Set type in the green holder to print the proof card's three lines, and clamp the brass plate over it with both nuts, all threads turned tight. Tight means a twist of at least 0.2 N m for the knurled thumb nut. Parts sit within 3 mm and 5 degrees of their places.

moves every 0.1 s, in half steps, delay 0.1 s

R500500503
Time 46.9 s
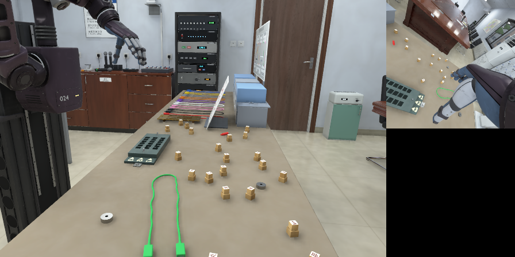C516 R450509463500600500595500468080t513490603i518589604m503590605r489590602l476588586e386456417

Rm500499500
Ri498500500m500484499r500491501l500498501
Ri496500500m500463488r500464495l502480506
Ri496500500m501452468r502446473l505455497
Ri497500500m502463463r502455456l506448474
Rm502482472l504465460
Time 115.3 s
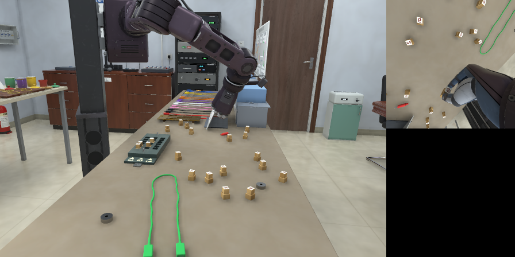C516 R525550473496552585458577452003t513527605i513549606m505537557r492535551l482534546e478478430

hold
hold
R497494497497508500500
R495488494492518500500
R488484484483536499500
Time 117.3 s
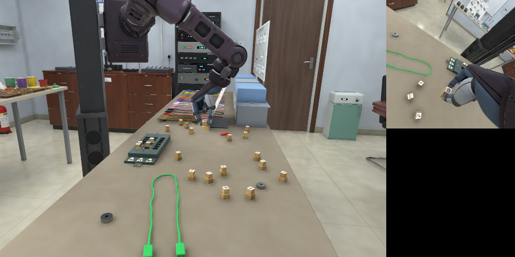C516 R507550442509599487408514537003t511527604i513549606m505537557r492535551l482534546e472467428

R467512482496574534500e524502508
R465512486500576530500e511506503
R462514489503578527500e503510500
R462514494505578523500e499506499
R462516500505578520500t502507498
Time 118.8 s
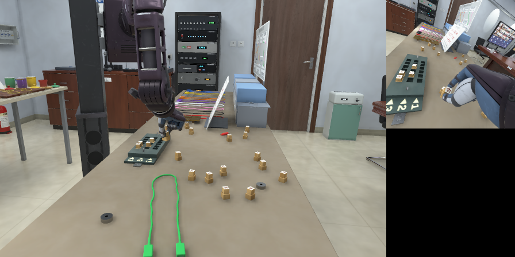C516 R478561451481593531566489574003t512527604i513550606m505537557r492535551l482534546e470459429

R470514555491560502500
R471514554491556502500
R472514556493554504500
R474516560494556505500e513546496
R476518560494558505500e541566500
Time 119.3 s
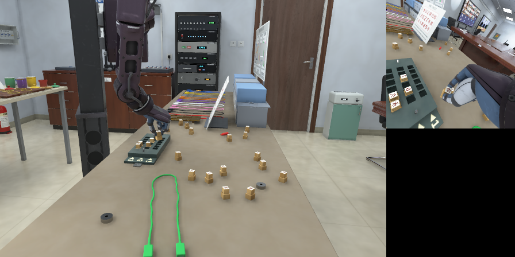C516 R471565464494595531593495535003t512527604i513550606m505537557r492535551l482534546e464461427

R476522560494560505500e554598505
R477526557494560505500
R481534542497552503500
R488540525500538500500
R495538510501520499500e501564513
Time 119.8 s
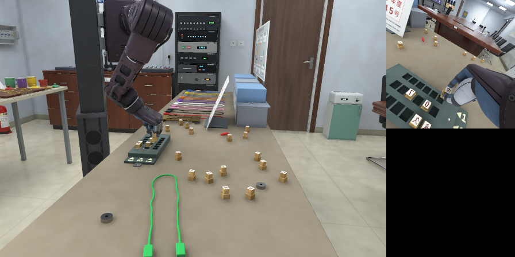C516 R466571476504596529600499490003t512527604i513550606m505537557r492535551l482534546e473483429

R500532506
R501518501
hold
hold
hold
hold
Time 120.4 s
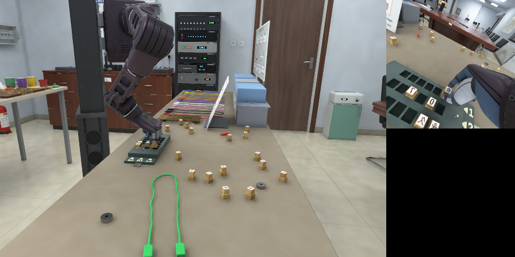C516 R466577477506596529599498485003t512527604i513550606m505537557r492535551l482534546e474492430

hold
hold
R503498503
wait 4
R500502503
hold
hold
hold
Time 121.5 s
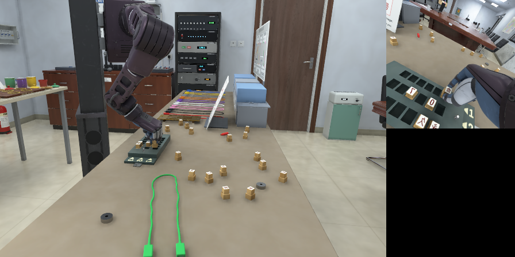C516 R466577477506596529599498485003t512527604i513550606m505537557r492535551l482534546e474492431

R501500501500502500500
R501500499501504501500
R504502496500504503500
R503504497
R503506500500502500500
R501508501e496502498
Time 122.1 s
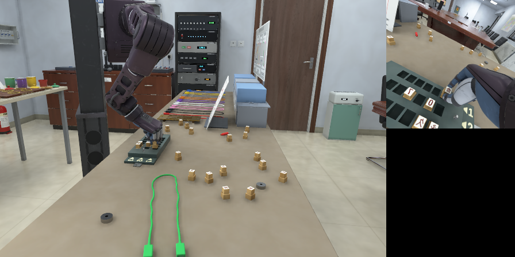C516 R467577476506596529599499483003t512527604i513550606m505537557r492535551l482534546e474492430

R501510501e492502497
R499510501t502507498
R500512503
R500512503
R501510501
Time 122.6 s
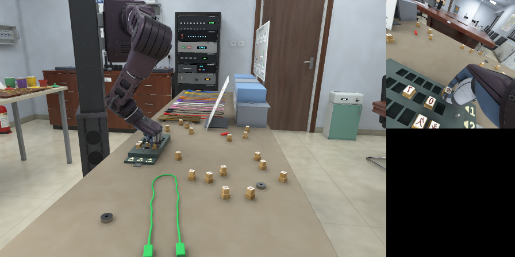C516 R467579476506595529598499482003t513527604i513549606m505537557r492535551l482534546e473494430

R501506501
hold
hold
Rt501505499i501496499
Rt500502500i500498500
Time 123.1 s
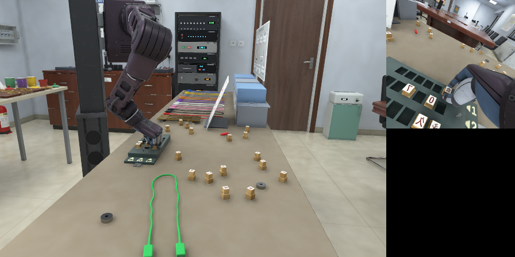C516 R467581476506595529598499482003t513527604i513550606m505537557r492535551l482534546e473495431

Rt500499500i500501500
Rt500497500i499503500
Rt500495500i499505500
hold
Rt500496500i500504500
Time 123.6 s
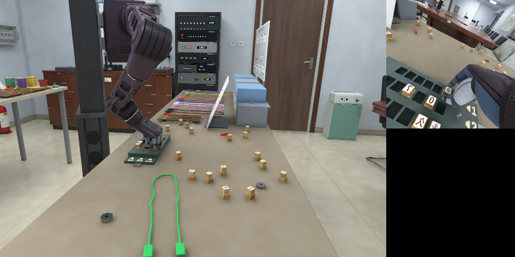C516 R467581476506595529598499482007t513525604i513553606m505537557r492535551l482534546e473495431

Rt500496500
hold
hold
R500498503i500501499
R500482503
R504462499500498500500i500502500
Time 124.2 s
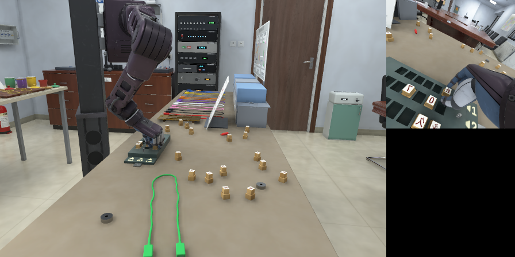C516 R467581476506595529598499482013t513521604i513556605m505537556r492535551l482534546e473495431

R526450476500484500500t500502500i500501500m500500502r500500502l500500501
R554450450500468500500m500499503r500499504l500499502
R585458433500454500500m500499503l500499503
R602468436500446500500m500499503
R608478463500438500500m500500502r500500502
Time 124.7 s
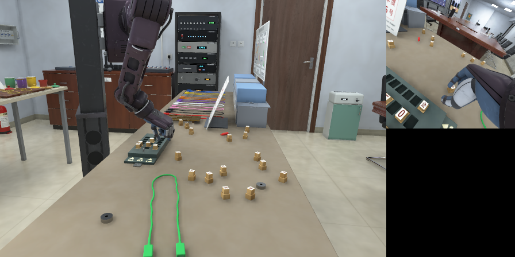C516 R478571466500595530600499504011t513522604i513557605m505536559r492534554l482533548e473474428

R606482497499434501500i500499500l500500501
R594488546499434501500m500501501
R579492585497436500500m500501501
R556496620497440500500m500501501
R537498635499448499500m500501501
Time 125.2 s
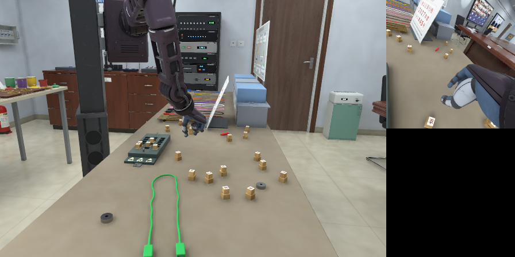C516 R499567473484595525584500554011t513522604i513556605m505536561r492534556l482533550e474464429

R520500634500458500500
R509502619500468500500m500500501
R503504615500472500500
R499506629500472500500e543588526
R494508641500470500500e555600542
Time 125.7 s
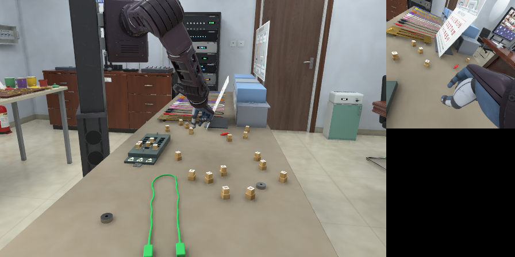C516 R504568501477596518563500577011t513522604i513556605m505536562r492534556l482533550e479479430

R493508648499468499500
R487514640500468500500
R490516618501472499500
R489522589501476499500
R492524551
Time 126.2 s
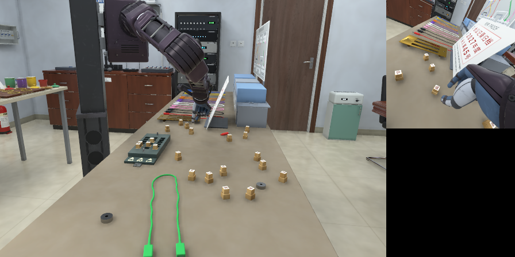C516 R502571532473596512543500591011t513522604i513556605m505536563r492534556l482533550e493503443

R495522521500494500500
R498514504500498500500
hold
hold
R499498501
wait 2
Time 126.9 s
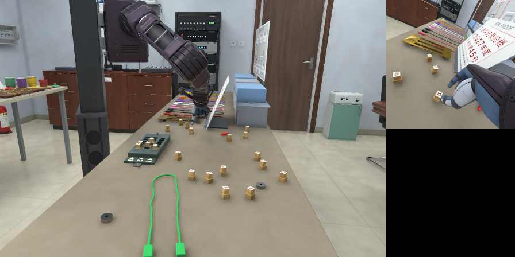C516 R501575537473596511538500592011t513522604i513556605m505536563r492534556l482533550e496508449

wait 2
R493518504
R487534507
R484542509
R486534508
R491526505
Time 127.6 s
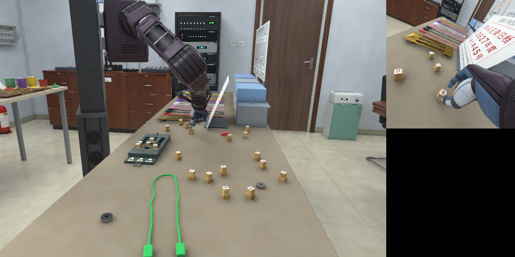C516 R500580537473596511538500593011t513522604i513556605m505536563r492534556l482533550e495512450

R497518503
R499510501
hold
hold
hold
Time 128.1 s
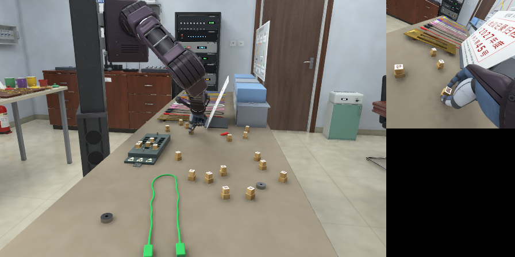C516 R499584538473596511538500592011t513522604i513556605m505536563r492534556l482533550e494514451

Rt500504500i500497500
hold
Rt500504500i500497500
Rt500504500i500497500
Rt500504500i500497500
Rt500504500i500496500
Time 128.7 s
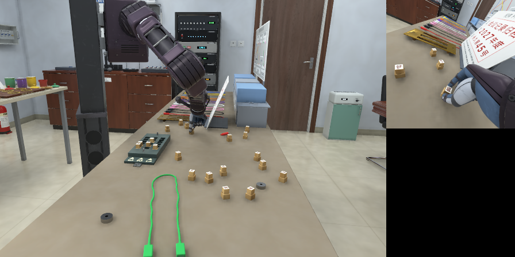C516 R499584538473596511538500592004t513527604i513553605m505536563r492534556l482533550e494514451

Rt500501500i500499500
Rt500504498i500496498m500500498r500500498l501500499
R499492501m500500497l501500498
R499474501t500506498i501494498r500500497
R499452501500494500500i501495499m500500497l500500498
R496430498500486500500m500500497r499500498
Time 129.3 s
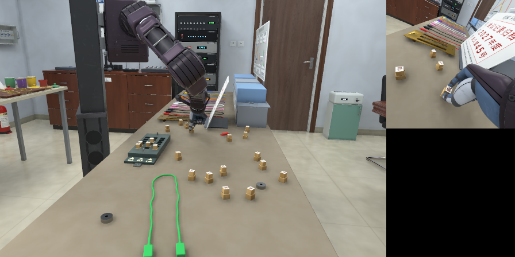C516 R499581538473596511538500592003t513528604i513551605m505537560r492534553l483533548e494513451

R489430494500474500500r499500498l500501498
R479448486500460500500
R470470479500450500500
R463480472500444500500m500500499r500501499
R456486464500440500500
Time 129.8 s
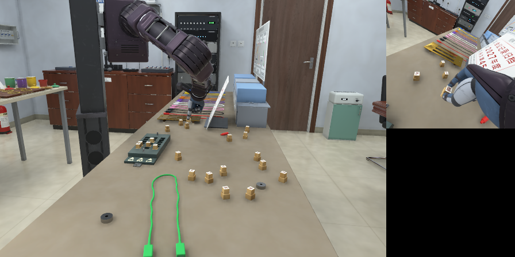C516 R495568534472596503511500599002t513529604i513551605m505537557r491534551l482534546e498504448

R449488460499434501500
R442492455500428503500
R440494452500424503500
R437496449501422501500
R434498449500420500500e512502510
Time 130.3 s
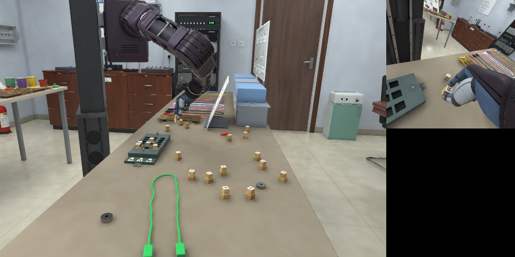C516 R482566523474596488456499590002t513529604i513551605m506537556r491535551l482534546e500500448

R434502449500420500500e515508519
R437506449499420501500e517514525
R441512454499422501500
R444516457499422501500
R455528466499432501500e524528543
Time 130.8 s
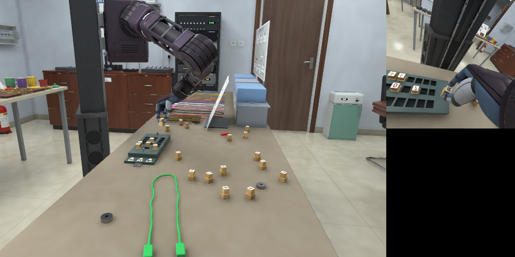C516 R468567511486596475411498545002t513529604i513551605m506537556r491535551l482534546e503503452

R471540478499450499500e526522546
R486544491499470499500e524516541
R494538497e513512529
R497526500e509504516
Re503500506
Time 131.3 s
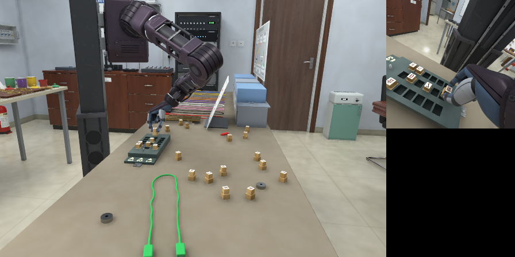C516 R463576506494596471401498516002t513529604i513551605m506537556r491535551l482534546e507508461

R499504501500500500500
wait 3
R500500503
hold
hold
Rt501505499
R499504501
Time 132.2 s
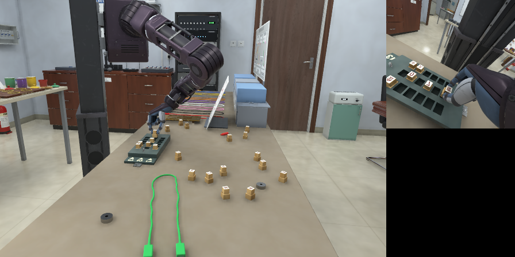C516 R463577506494596472401499516002t513529604i513551605m506537556r491535551l482534546e508508462

R499508501499502499500
R499512501
R499512501
R499512501
R500510503
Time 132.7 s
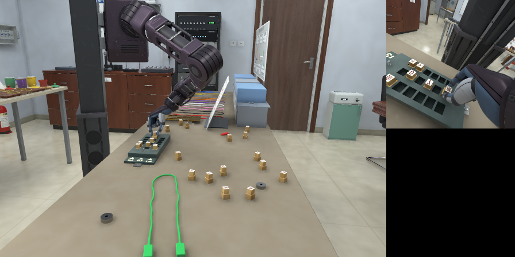C516 R463579506494596471401499517002t513529604i513551605m506537556r491535551l482534546e508509462

R500510503
R500508503
hold
hold
Rt501504499i500496499
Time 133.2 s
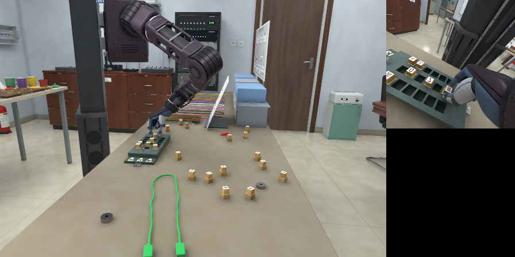C516 R463581506494596471401499517002t513529604i513551605m506537556r491535551l482534546e508510463

Rt500501500i500499500
Rt500499500i500501500
Rt500497500i500503500
Rt500496500i500503500
hold
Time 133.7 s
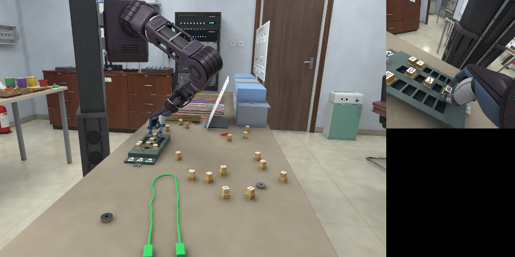C516 R463581506494596471401499517005t513527604i513554605m506537556r491535551l482534546e508510463

R499500501i500501500
Ri500499500
R499498501t500498500i500499500
R499482501
R503464506501502501500t500498500m500500501r500500501l500500501
R514446527506516500500i500501500m500499503r500500502
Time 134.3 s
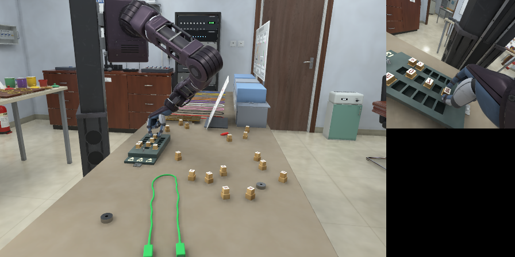C516 R463579506494596471401499517009t513524604i513554605m506537556r491535551l482534546e508510463

R530442554509534498500l500500502
R546450583512546495500m500499503r500500502
R557466600514550495500t499500500i499501500m500500502
R561482610516550494500m500500502r500500502l500500501
R562490614516550491500l500500501
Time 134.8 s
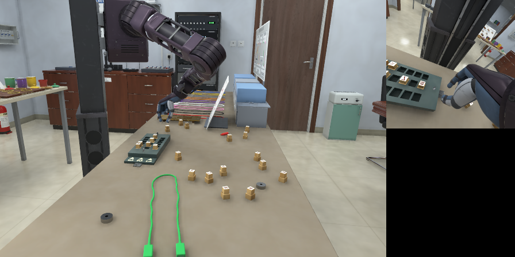C516 R472568523490598482411499545010t513523604i513556605m506535560r492535553l482534548e510504461

R563494616513550488500m500501501l500500501
R563498616513550488500m500501501r500500501e521512546
R561506613510550488500
R555514607510548488500r500499501
R545524587510544488500
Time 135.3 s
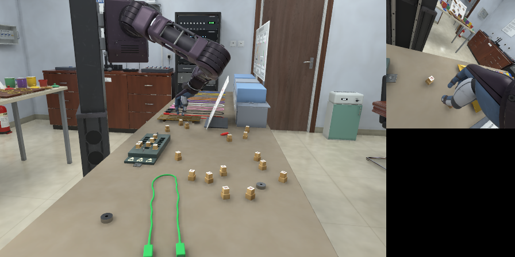C516 R487568549494600495436500577010t512523604i512556605m506536562r492534555l482534549e514507471

R531530564509536489500l500499501
R517532533506524492500
R505528514
R500518503500504497500l501500501
hold
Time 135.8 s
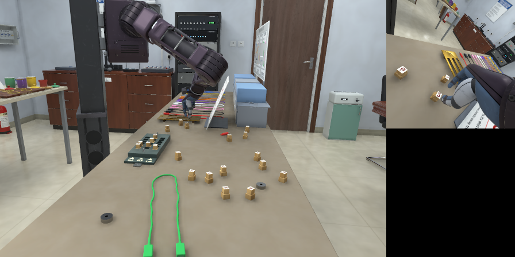C516 R493574560499600500453500588010t512523604i512556605m506536562r492534556l481533550e514513477

R499502501
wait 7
R499502501
hold
hold
hold
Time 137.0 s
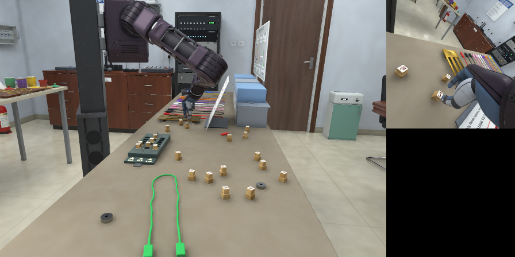C516 R493575560500600500454500589010t512523604i512556605m506536562r492534556l482533550e513514478

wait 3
R497516500
R496532498
R496540498
R496534498
R497524500
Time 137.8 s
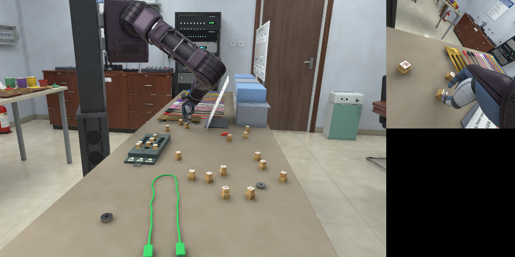C516 R493580560500600500454500589010t512523604i512556605m506536562r492534556l482533550e512516478

R497518500
hold
hold
hold
Rt500504500i500495500
hold
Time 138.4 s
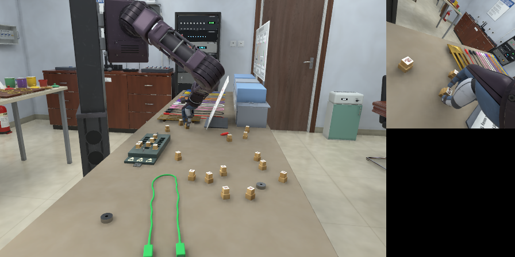C516 R492583560500600500454500589010t512523604i512556605m506536562r492534556l482533550e511517478

Rt500504500i500494500
Rt500504500i501494500
Ri501494500
Ri501496499
R499498501t501505499i501495498m500500498r500500498l500500498
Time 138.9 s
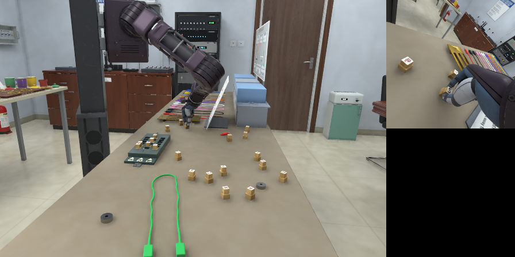C516 R492583560500600500454500589004t512527605i513550606m506536562r492534556l482533550e511517478

R499482501t501505498m500500497
R499460499501498499500t501508498i501493498r500500497
R492430483501490499500m500500497l500500498
R479418460500478500500
R462428423500464500500r500501498l500500498
